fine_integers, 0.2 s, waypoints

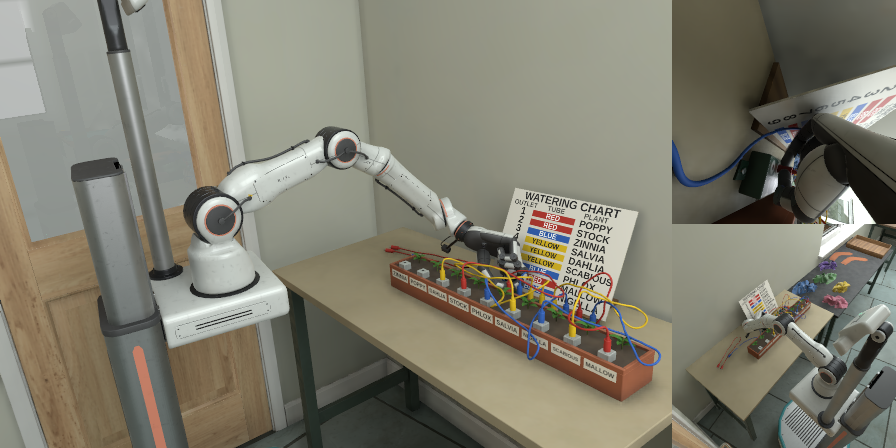R 783 -185 842, -28 -75 -61, 94 -35 1, 0, tips 22 53 155, 26 80 158, 9 63 91, -15 60 81, -31 59 74. Base. Camera -165 -1283 1558, 36 87 -33, 90 -41 -10
78350,-18530,84224,20031,13798,-9874,0,2188,5326,15454,2562,7985,15802,928,6309,9079,-1457,5996,8097,-3123,5864,7357,0,0,0

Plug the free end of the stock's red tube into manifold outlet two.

78337,-18522,83991,20082,13830,-9906,315,2456,4765,15448,2514,8589,15639,925,6184,9852,-1409,5704,9162,-2975,5511,8222,43,24,-3
